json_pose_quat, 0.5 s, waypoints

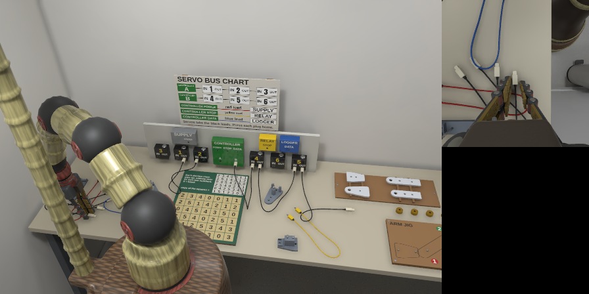R 392 522 23, 3 -17 -98, -100 -10 -1, 21. Base. Camera -543 -373 1264, 74 24 -63, 27 -96 -5
{"arm": {"position": [0.392, 0.522, 0.023], "rotation": [0.055, 0.737, -0.670, 0.069], "gripper": 0.021}, "base": [0.000, 0.000, 0.000]}

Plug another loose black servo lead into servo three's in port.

{"arm": {"position": [0.392, 0.523, 0.021], "rotation": [0.056, 0.738, -0.669, 0.067], "gripper": 0.000}}
